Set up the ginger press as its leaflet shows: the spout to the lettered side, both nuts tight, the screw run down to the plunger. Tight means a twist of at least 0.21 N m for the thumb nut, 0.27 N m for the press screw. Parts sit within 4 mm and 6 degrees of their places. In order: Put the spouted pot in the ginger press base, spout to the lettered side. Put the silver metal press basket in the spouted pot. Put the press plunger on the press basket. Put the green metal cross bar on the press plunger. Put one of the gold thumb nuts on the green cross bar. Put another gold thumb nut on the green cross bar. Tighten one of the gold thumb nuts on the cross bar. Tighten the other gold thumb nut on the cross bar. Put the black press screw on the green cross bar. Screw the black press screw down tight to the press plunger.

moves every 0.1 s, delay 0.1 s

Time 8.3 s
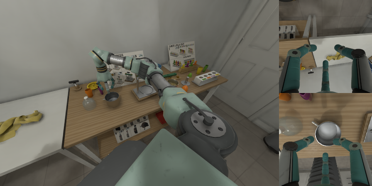C544 R438606375500600500599500485070t500451647i534520647m465520646e505559358 L378590255471593523443503418056t500536647i531482646m469482647e382500181 E454543

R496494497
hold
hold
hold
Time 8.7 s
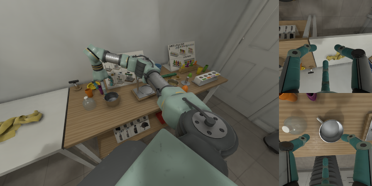C544 R435605374500600500599500485096t500444647i548528646m451528646e503558357 L378589255471593523443503418056t500536647i531482646m469482647e382500181 E454543

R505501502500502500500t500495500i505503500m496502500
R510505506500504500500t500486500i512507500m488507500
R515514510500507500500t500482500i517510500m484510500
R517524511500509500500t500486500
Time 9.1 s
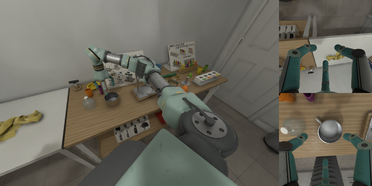C544 R438607375500600500598500481119t500432647i558534647m442534647e506559358 L378590255471593523443503418056t500536647i531482646m469482647e382500181 E454543

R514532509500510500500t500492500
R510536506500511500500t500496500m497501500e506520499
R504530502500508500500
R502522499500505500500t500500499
